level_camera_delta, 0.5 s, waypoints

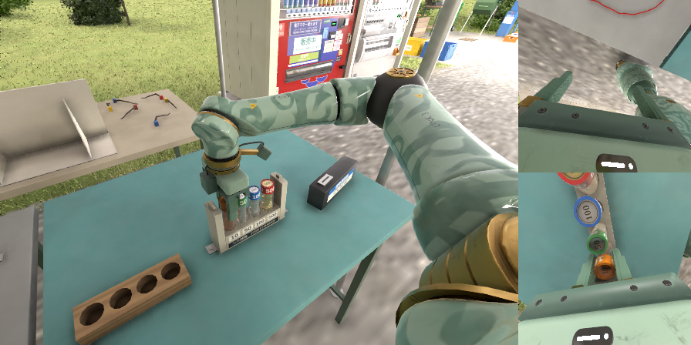R -70 393 375, -1 100 0, 58 1 -82, 30. L -494 176 -234, 0 100 0, 72 0 69, 110. Base. Head -44 38. Camera 499, 0 61 79, 100 0 0

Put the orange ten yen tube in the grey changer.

R500510499500500500495 L500500500 B500500500 E500500
